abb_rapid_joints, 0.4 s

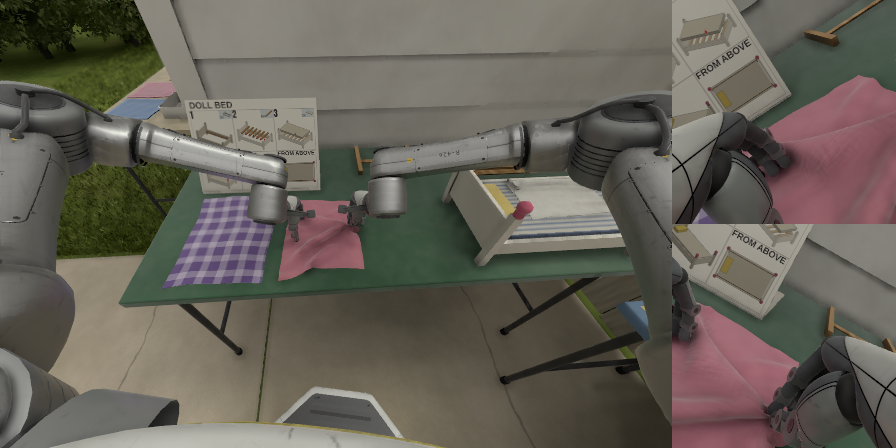R joints 89 39 -95 101 -132 53 -85, 611 8 44, 1 16 -99, 99 16 3, 0, tips 18 49 132, 25 58 135, 6 55 134, -11 51 131. L joints 84 57 -98 112 -138 61 -77, 597 174 22, 4 -8 -100, -99 -15 -3, 65, tips 12 -10 134, 25 -92 135, 6 -92 135, -11 -93 131. Torso joints 632. Base. Head 6 48. Camera 135 9 569, 66 7 -75, 11 -99 0
T_ROB_R: MoveAbsJ [89.1,39.2,-95.1,101.2,-131.8,53.1,-85.3], vmax, fine, tool0;
T_ROB_R: g_MoveTo 0.0;
T_ROB_R: Set_thumb [18.5,48.9,131.7];
T_ROB_R: Set_index [24.9,57.6,135.4];
T_ROB_R: Set_middle [5.7,54.8,134.4];
T_ROB_R: Set_ring [-11.3,51.2,131.2];
T_ROB_L: MoveAbsJ [83.8,57.3,-98.0,112.4,-137.8,60.6,-76.6], vmax, fine, tool0;
T_ROB_L: g_MoveTo 65.1;
T_ROB_L: Set_thumb [12.0,-10.3,134.3];
T_ROB_L: Set_index [25.1,-91.6,135.4];
T_ROB_L: Set_middle [6.2,-91.6,135.5];
T_ROB_L: Set_ring [-11.4,-92.5,131.3];
Set_torso [632.2];
Set_base [0.0,0.0,0.0];
Set_head [6.0,48.0];

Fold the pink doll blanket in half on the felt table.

T_ROB_R: Set_thumb [21.5,75.0,117.7];
T_ROB_R: Set_index [20.8,38.7,125.9];
T_ROB_R: Set_middle [5.7,46.0,129.7];
T_ROB_R: Set_ring [-11.3,51.9,131.2];
T_ROB_L: MoveAbsJ [83.1,56.9,-98.1,112.2,-138.6,60.5,-76.2], vmax, fine, tool0;
T_ROB_L: g_MoveTo 65.4;
T_ROB_L: Set_thumb [11.6,-10.2,134.2];
T_ROB_L: Set_index [25.0,-91.7,135.4];
T_ROB_L: Set_middle [6.2,-91.8,135.5];
T_ROB_L: Set_ring [-11.4,-92.7,131.3];
Set_base [0.0,0.2,0.0];
